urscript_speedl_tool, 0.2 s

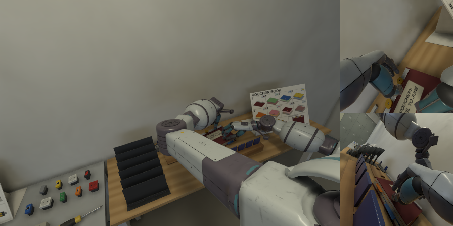R 300 755 798, -57 81 13, -79 -58 18, 6, tips 22 45 153, 33 71 155, 9 72 154. L 251 737 916, -1 100 -2, -17 -2 -99, 43, tips 22 -26 153, 34 -89 155, 9 -89 154. Base. Camera 822, -6 55 83, 99 10 0

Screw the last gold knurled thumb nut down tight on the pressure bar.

speedl(in_tool([0.000, 0.000, 0.000, 0.00, 0.00, 0.00]), a=5) # right
rq_move(218) # right
set_thumb([0.000, 0.000, 0.000]) # right
set_index([0.000, 0.000, 0.000]) # right
set_middle([0.000, 0.000, 0.000]) # right
speedl(in_tool([0.009, 0.002, -0.001, 0.04, -0.02, -1.45]), a=5) # left
rq_move(165) # left
set_thumb([0.000, 0.000, 0.000]) # left
set_index([0.000, 0.000, 0.000]) # left
set_middle([0.000, 0.000, 0.000]) # left
set_base([0.000, 0.000, 0.00])
